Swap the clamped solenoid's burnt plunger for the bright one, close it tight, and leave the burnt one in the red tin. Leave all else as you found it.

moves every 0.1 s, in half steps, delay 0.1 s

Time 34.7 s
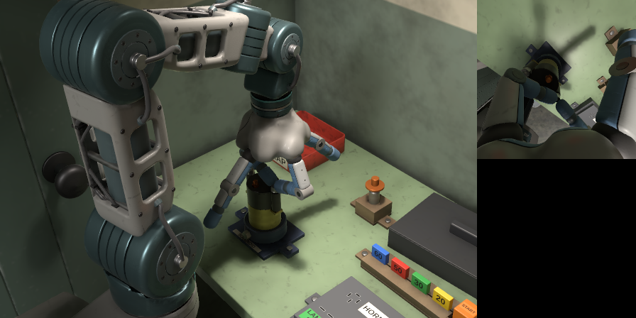C536 R506664452500600500560500420004t500489628i624500638m500512628r376500638e463572400

Rt500501498i499500501m500497497r501500501
Rt500502497i497500503m500496496r504500504
Ri495500504r505500505
Ri494500505m500497497r507500506
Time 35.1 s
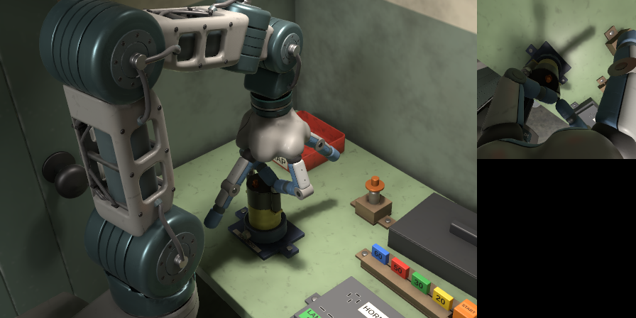C536 R506664452500600500560500420004t500489628i622500640m500511628r378500640e463572400

Ri494500505r505500504
Ri504500496r498500498
Ri505500496r498500498
hold
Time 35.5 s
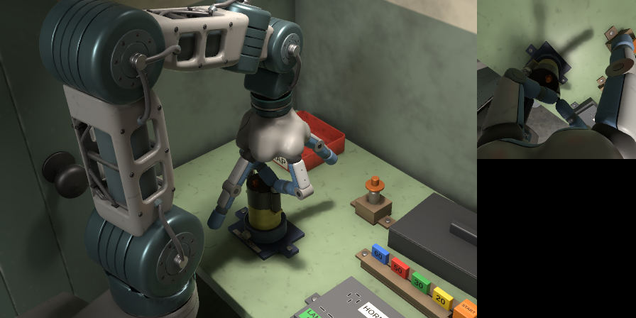C536 R506664452500600500560500420004t500489628i619500642m500511628r382500643e463572400

Ri505500496r498500498
Ri502500498r497500497
Ri502500498r496500497
Ri502500498r496500496
hold
